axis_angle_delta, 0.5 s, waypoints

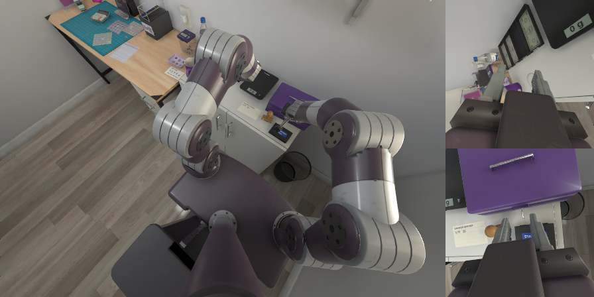R 519 40 119, 55 10 -83, 7 -99 -8, 37. L 538 358 206, 59 51 -63, -48 -41 -78, 50. Camera -14 36 743, 28 22 -93, 62 -78 0

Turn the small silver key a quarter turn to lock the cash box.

right position: -0.4 -0.1 4.5; rotation: -0.59 0.79 0.16 0.5; gripper: 4.0
left position: 0.0 0.0 0.0
